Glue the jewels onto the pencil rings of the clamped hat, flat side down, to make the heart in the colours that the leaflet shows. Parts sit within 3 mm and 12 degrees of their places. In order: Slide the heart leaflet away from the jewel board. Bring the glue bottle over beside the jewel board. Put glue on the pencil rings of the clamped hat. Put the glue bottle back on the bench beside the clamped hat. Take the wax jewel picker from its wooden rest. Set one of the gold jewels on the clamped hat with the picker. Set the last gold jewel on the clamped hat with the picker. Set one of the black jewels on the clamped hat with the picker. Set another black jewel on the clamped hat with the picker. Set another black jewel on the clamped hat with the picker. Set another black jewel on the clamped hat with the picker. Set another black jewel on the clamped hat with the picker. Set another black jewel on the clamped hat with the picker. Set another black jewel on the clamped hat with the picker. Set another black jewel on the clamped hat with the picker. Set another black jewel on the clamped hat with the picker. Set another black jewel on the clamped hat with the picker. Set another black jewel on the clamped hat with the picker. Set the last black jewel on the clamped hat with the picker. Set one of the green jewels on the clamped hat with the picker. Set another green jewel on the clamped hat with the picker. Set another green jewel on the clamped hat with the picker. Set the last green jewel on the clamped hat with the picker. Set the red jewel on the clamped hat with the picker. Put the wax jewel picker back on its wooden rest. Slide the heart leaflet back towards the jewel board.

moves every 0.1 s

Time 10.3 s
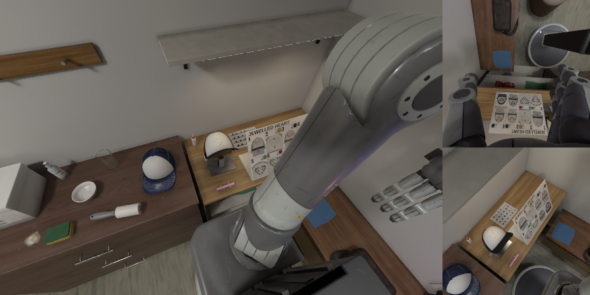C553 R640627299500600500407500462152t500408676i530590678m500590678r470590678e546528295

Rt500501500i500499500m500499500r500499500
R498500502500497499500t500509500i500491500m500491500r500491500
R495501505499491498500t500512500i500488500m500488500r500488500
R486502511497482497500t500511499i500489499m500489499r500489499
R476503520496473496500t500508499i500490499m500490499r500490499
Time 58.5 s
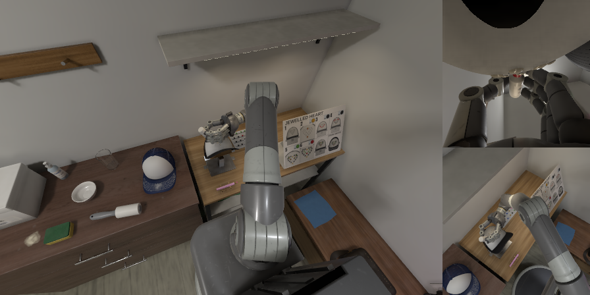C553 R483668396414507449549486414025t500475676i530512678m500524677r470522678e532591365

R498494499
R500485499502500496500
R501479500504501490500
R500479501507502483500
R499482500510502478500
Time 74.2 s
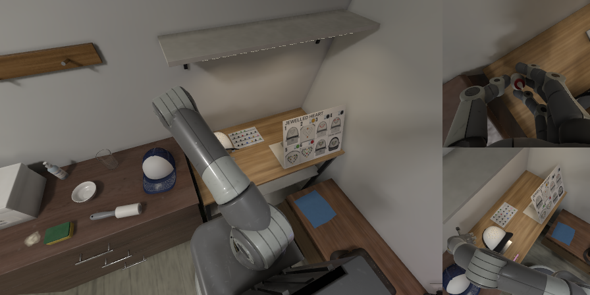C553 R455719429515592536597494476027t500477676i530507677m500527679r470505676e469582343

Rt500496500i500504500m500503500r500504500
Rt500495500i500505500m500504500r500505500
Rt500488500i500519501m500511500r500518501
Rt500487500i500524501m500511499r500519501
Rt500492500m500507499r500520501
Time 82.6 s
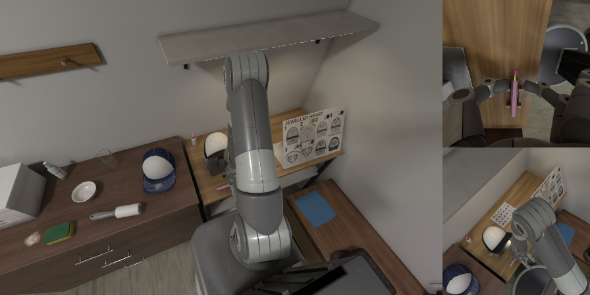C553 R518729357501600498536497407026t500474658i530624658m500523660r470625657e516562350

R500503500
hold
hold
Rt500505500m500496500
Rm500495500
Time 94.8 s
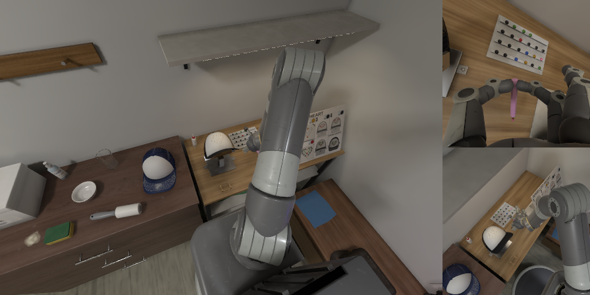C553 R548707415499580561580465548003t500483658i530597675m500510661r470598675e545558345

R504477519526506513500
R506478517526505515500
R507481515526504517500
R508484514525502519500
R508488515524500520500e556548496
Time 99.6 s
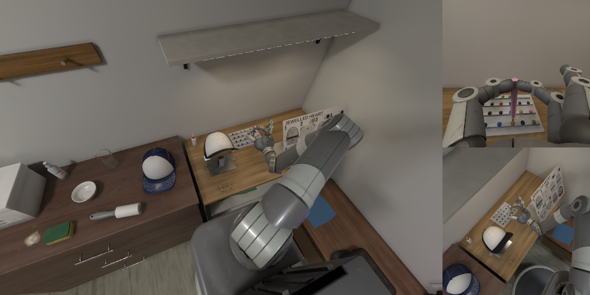C553 R553698436473500596596500527003t500483658i530595676m500510661r470595676e593606342

R500507500
R499505500
hold
hold
hold
hold
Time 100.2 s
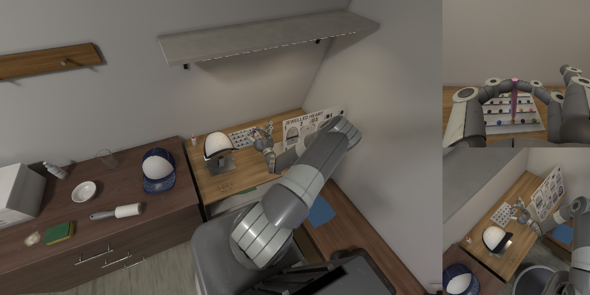C553 R553700436473500596596500527003t500483658i530595676m500510661r470595676e593608342

R500499499
R500495499t500508496i500499500m500485490r500500501
R500492500
R500492500
R500494500e498495501
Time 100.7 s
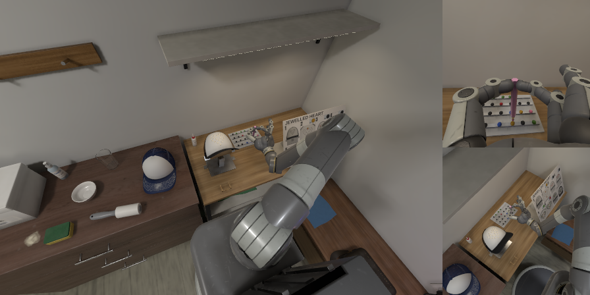C553 R553697435473500596596500527003t500483658i530594676m500510661r470595676e593605341

Re497495502
R500498500
hold
hold
hold
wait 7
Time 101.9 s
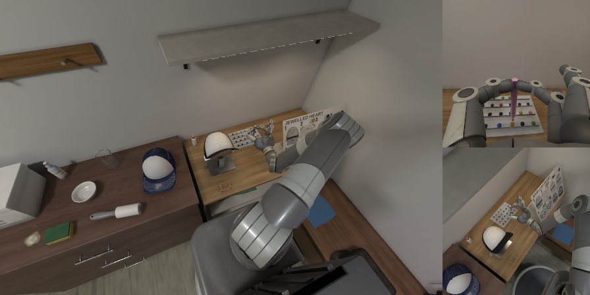C553 R553696435473500596596500527003t500483658i530594676m500510661r470595676e592604342

R500505500
R499509500
R499509500
R499507500
hold
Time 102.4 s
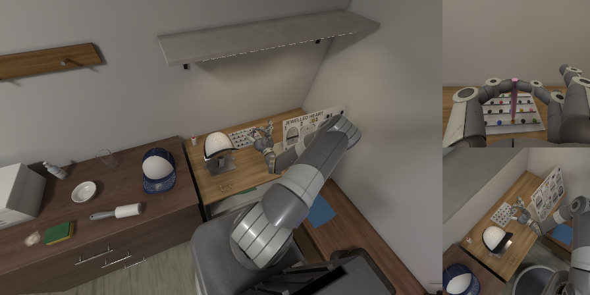C553 R553700436473500596596500527003t500483658i530594676m500510661r470595676e592607342

R500502500
hold
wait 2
R501499500
R501496500
R500492500
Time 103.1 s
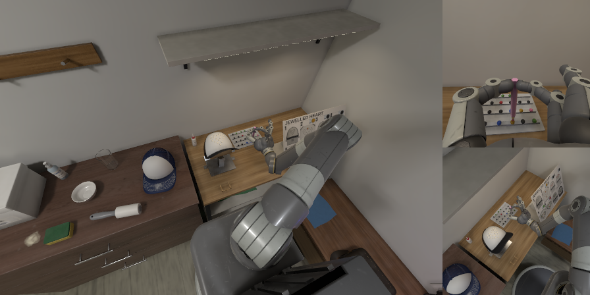C553 R553699436473500596596500527003t500483658i530594676m500510661r470595676e592607342

R499491499
R500494499
R501496500
hold
hold
hold
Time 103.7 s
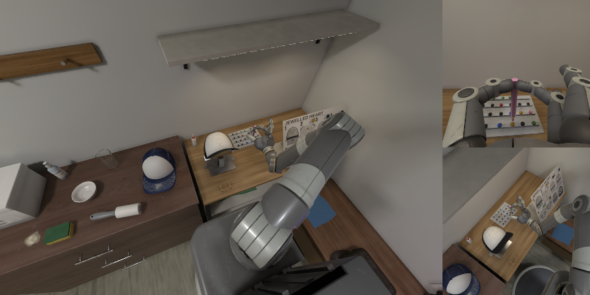C553 R553696435473500596596500527003t500483658i530594676m500510661r470595676e593604341

hold
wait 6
R499505500
R499509500
R500509500
R500507500
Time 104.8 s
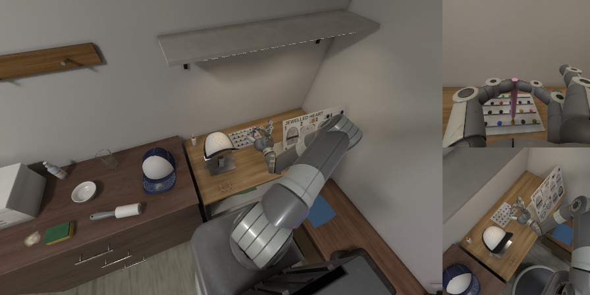C553 R553699435473500596596500527003t500483658i530594676m500510661r470595676e593607342

hold
hold
R500502500
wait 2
R500499500
R500495500
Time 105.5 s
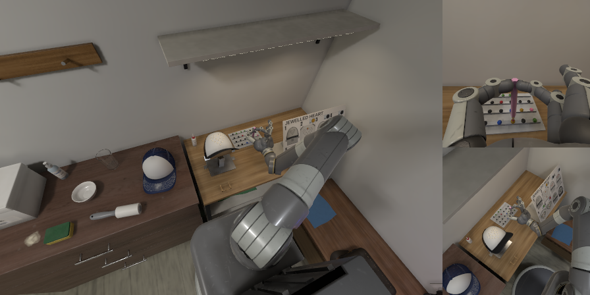C553 R553700435473500596596500527003t500483658i530594676m500510661r470595676e593607342

R500492500
R500492500
R500494500
R500496500
hold
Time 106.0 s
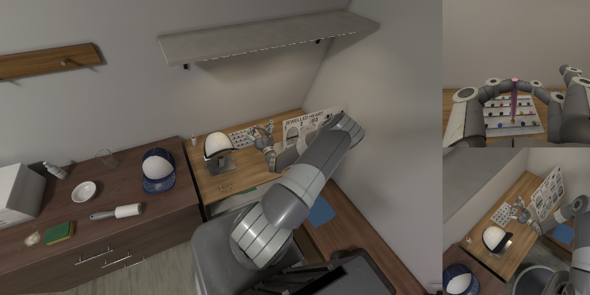C553 R553697435473500596596500527003t500483658i530594676m500510661r470595676e593604341

hold
hold
R498490496500499500500
R494479490501497500500
R487468479502493499500e498469492
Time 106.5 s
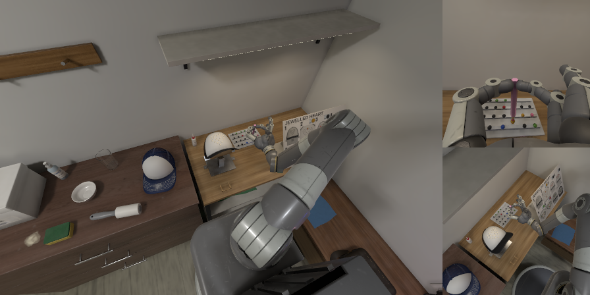C553 R551690432470499595595499530003t500483658i530594676m500510661r470595676e593600340

R480463469504489498500
R475461463506485498500
R474462460507481498500
R475465459510478498500
R474468458512475499500
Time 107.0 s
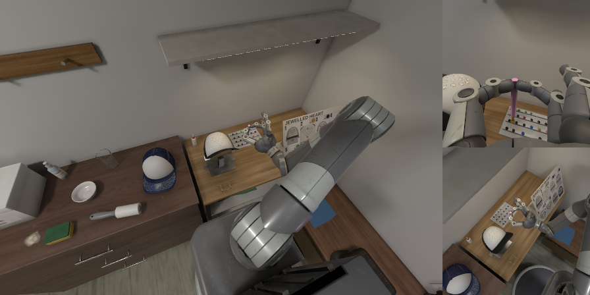C553 R537670411441490580581490558003t500483658i530594676m500510661r470595676e593583333

R473471458513474500500e499491496
R473474459513474499500
R470477459514474499500
R468479459515474500500
R464483461515477501500
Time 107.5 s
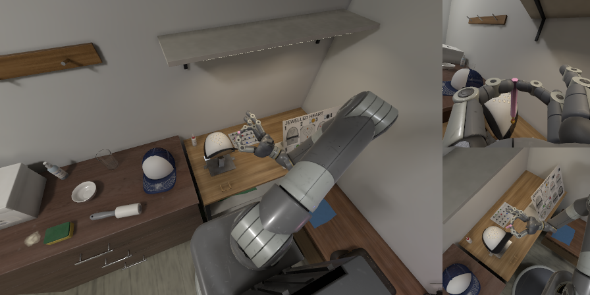C553 R520656388412476542548470583003t500483658i530594676m500510661r470595676e591579332

R462488465513480501500
R467493473510485500500
R476498483507489500500
R485502491
R490504497501497500500
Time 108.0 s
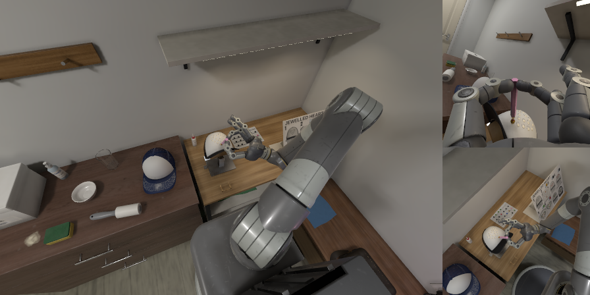C553 R506654376406471520531459586003t500483658i530594676m500510661r470595676e586580338

R495503499
hold
hold
hold
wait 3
Rt500507497m500484489
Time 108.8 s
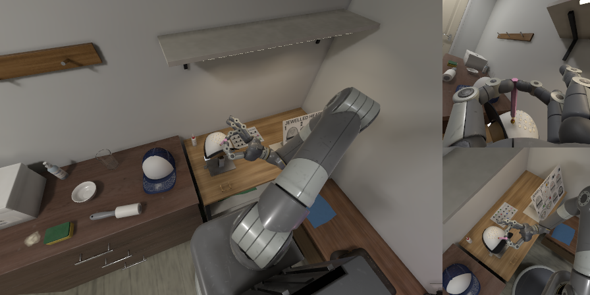C553 R505655376406471519530459586003t500483658i530594676m500510661r470595676e585581339

hold
hold
hold
hold
R499503503501500500500
R498505506e497506506
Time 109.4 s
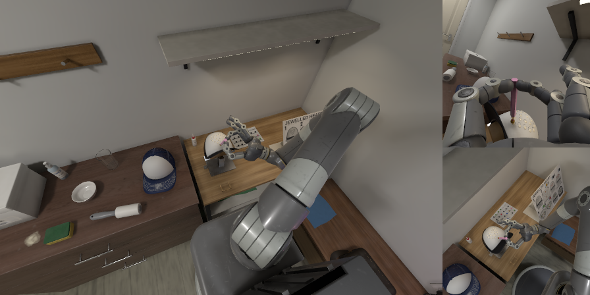C553 R505656377406471519530459586003t500483658i530594676m500509661r470595676e585581339

R498505506e496504506
R498504503
hold
hold
hold
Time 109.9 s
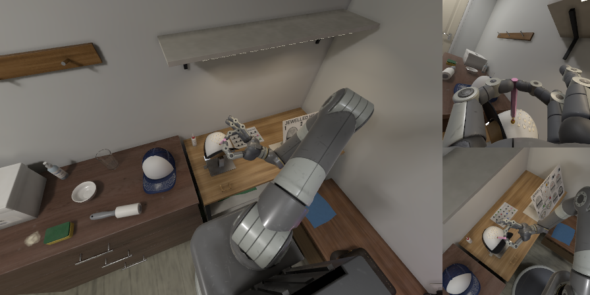C553 R505657378406471518530458586003t500483658i530594676m500509661r470595676e584583341

R501499500
R502497500
R508495503499503500500
R517495508497506500500
R531501520494509501500
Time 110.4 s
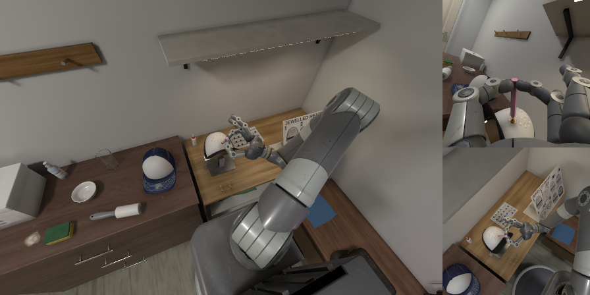C553 R509655380407472523534460585003t500483658i530594676m500509661r470595676e586580338

R541508533492512502500
R544513540490516502500
R541516543489519501500
R537520545487522501500
R534523546486524502500
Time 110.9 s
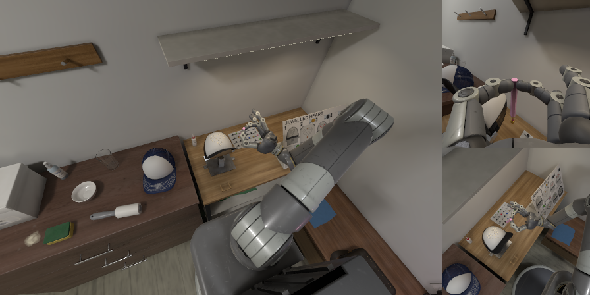C553 R531663402420477555560478577003t500483658i530594676m500509661r470595676e594586333

R531525547486525502500e499505504
R528528547486526501500
R525531547487525500500
R523534546489523501500
R522536545490521501500
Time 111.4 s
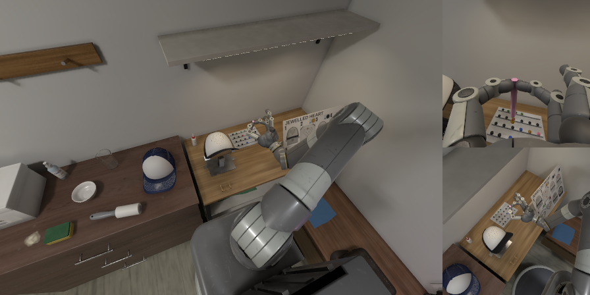C553 R547679429453491588588495547003t500483658i530594676m500509661r470595676e593592337

R521536543491518500500
R516531534494513500500
R512525525496509500500
R507518515497506500500e493512510
R504512508
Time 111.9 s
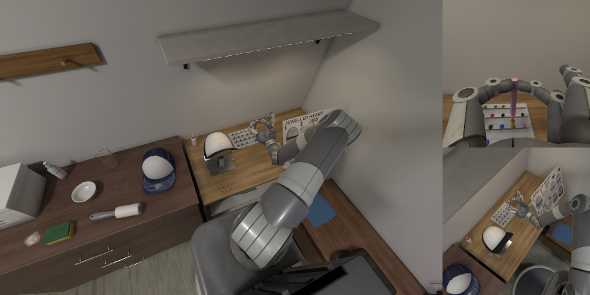C553 R556695446472500596596500528003t500483658i530594676m500509661r470595676e590603344

R500507503
hold
hold
hold
hold
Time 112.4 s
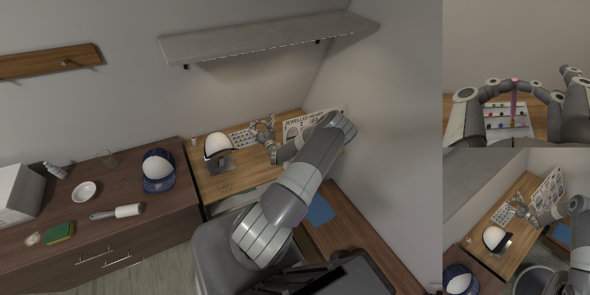C553 R557696446473501596596500527003t500483658i530594676m500509661r470595676e589605345

hold
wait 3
R497489495500498500500
R493477487501496500500
R486466475503492499500
R479460464504487499500
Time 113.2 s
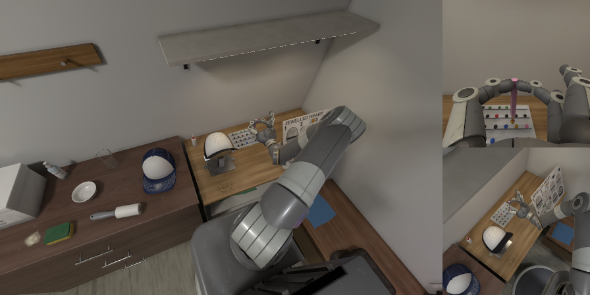C553 R553688440467499594594499533003t500483658i530594676m500509661r470595676e590597341

R477458458506483499500
R476460455508480500500e503472483
R476464454510477500500e503480486
R475466452512475500500e504487488
R474470451514474500500
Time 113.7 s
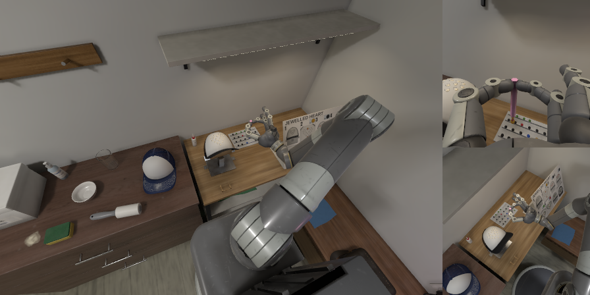C553 R539666415435487575576490564003t500483658i530594676m500509661r470595677e592582332

R471473450515473500500
R468477451516474500500
R464481451516476499500
R459486453514478499500
R457490458512482500500
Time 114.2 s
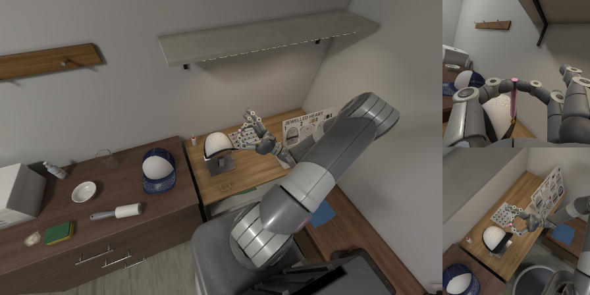C553 R520654388410474536543468585003t500483658i530594676m500509661r470595676e591579332

R462496468510486500500
R470501478507490500500
R480504487504495500500
R488504494
R494503498
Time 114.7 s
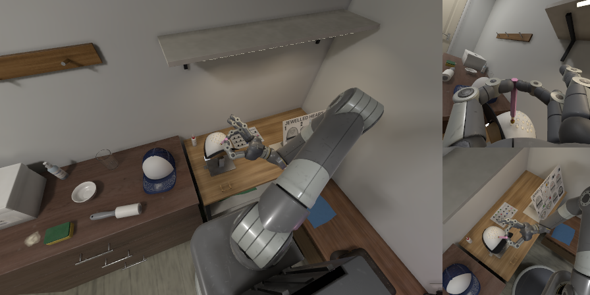C553 R506654377406471520531459586003t500483658i530594676m500509661r470595676e586580338

R498501500500499499500
hold
hold
hold
hold
hold
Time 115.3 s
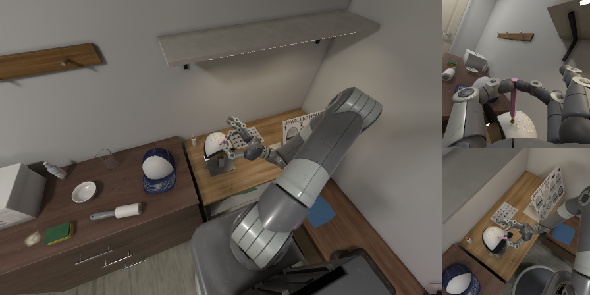C553 R505654377406472519530458586003t500483658i530594676m500509661r470595676e586580338

R500504502500500501500
R499507504
R499506504
R499503502e496503504
R499502500
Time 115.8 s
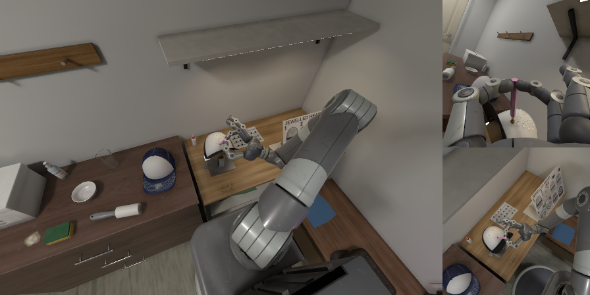C553 R505656378406471519530459586003t500483658i530594676m500509661r470595676e585582340

R499501501
hold
R500501501
hold
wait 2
R501499500
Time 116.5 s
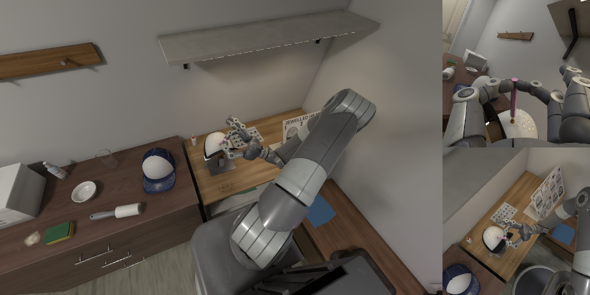C553 R505656378406471519530459586003t500483658i530594676m500509661r470595676e585583340

R501498499
R501496498
R501495497
R500496498
R500497498
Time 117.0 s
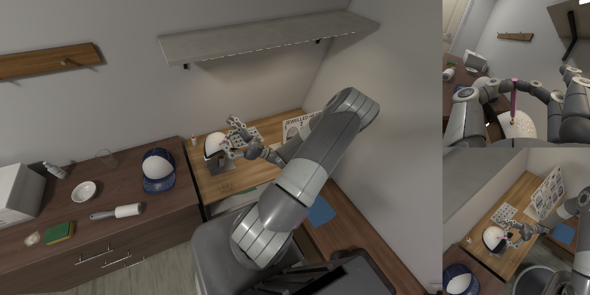C553 R505655377406471519530459586003t500483658i530594676m500509661r470595676e585581339

hold
hold
hold
R500498499
R502495499
R509493504499501500500
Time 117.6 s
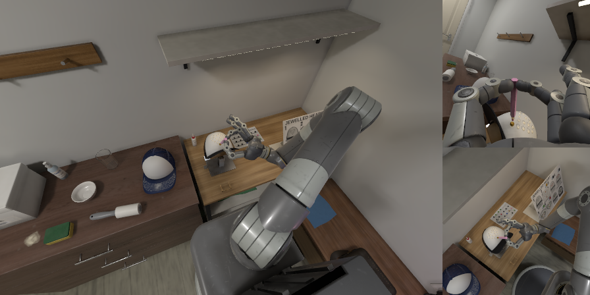C553 R506653377406471519530459586003t500483658i530594676m500509661r470595676e585579338

R518494512498503501500
R531497526497506502500
R541502537495509502500
R544508544492512502500
R542513546491515503500
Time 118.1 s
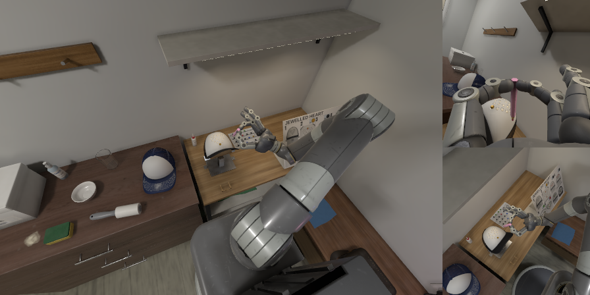C553 R523653393410471533542467584003t500483658i530594676m500509661r470595676e592582333

R538519547489519503500
R535524547487522503500
R531529546486525502500e502510504
R528532545485526501500e497508508
R524537544485527501500e495509510
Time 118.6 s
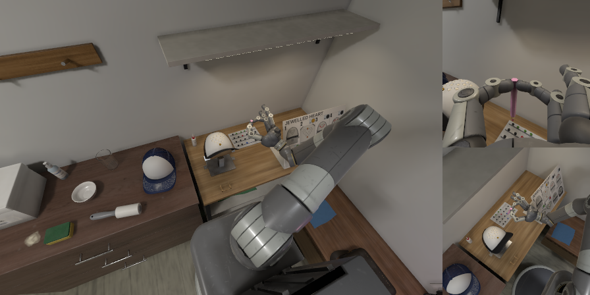C553 R542667419433479571574488566003t500483658i530594676m500509661r470595676e595590333

R522540543486527501500
R520542542487524500500
R519542540488521499500
R515538533490516499500
R511531525493512500500
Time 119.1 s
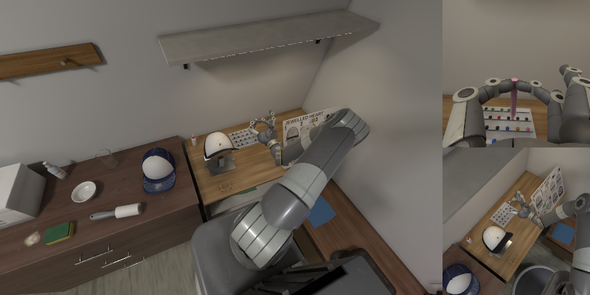C553 R554689441465496594594499535003t500483658i530594676m500509661r470595676e592600341

R508522516496508500500
R503515508497504499500
R500508503
hold
hold
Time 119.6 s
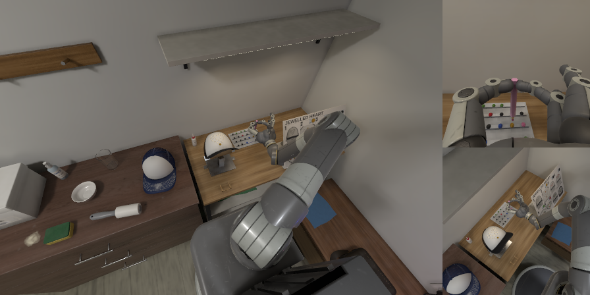C553 R557696446472501596596500528003t500483658i530594676m500509661r470595676e591605343

R500500499t500508496m500485490
hold
R500500500
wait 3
R500502499
R499504498e499504502
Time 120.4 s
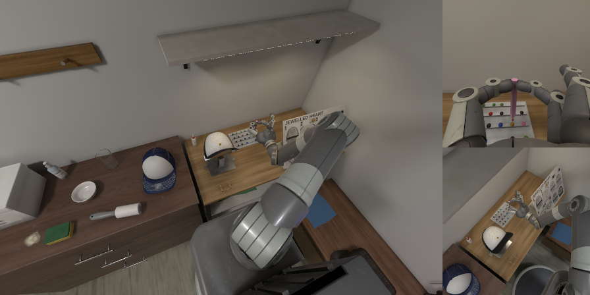C553 R557697446472501596596500528003t500483658i530594676m500509661r470595676e591605343

R500505499e498505503
R500505500
R500507500
R499507499
hold
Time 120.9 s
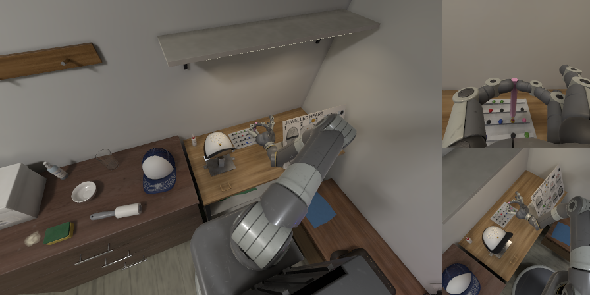C553 R557700446472501596596500528003t500483658i530594676m500509661r470595677e590608344

R500500500
R500497500
R500494500
R500492500
R500492500
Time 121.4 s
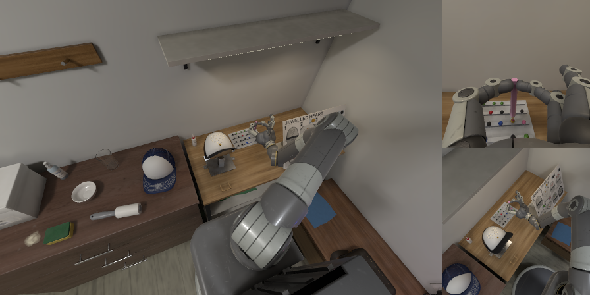C553 R557697446472501596596500528003t500483658i530594676m500509661r470595677e590606344

R500494500
R500496500
hold
hold
hold
R496489497
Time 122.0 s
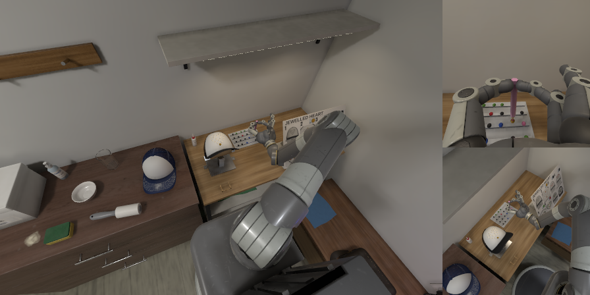C553 R557696446472501596596500528003t500483658i530594676m500509661r470595677e590605344

R492477493
R483464485500497500500
R475456479500494499500e492454490
R471453475500490498500
R468454473500486498500
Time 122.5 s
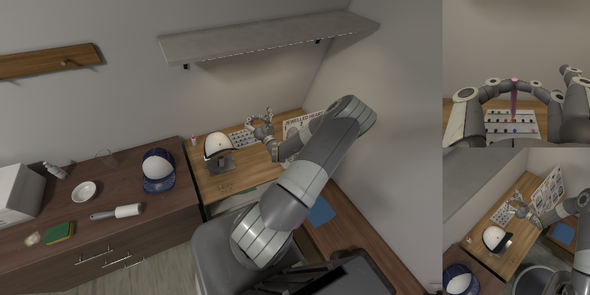C553 R546677437465502594594499535003t500483658i530594676m500509661r470595677e588584339

R467456472500482499500
R465459471501477500500
R463464472501473501500
R462469473501472501500e486478494
R459473472501472501500
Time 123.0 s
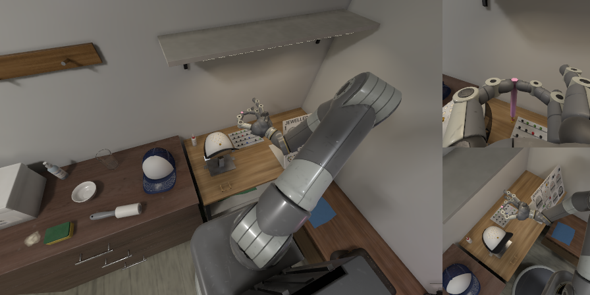C553 R526656421430501572572498570003t500483658i530594676m500509661r470595677e580565331

R455476471501472501500
R453479472501475501500
R453483474502479501500
R460490479502485501500
R471496485501490501500
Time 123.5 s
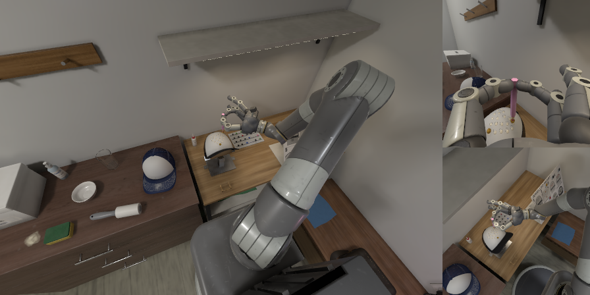C553 R502646406408499539539497592003t500483658i530594676m500509661r470595677e574560332

R481500490500494501500
R489502494500497500500
R494502497
R498501499500499500500
hold
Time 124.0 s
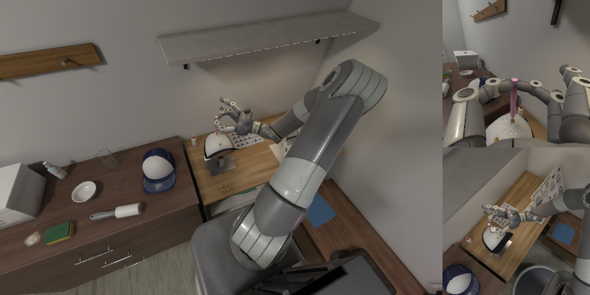C553 R496646403406498533533497594003t500483658i530594676m500509661r470595676e572560334

hold
hold
hold
hold
R501504501
R501507501
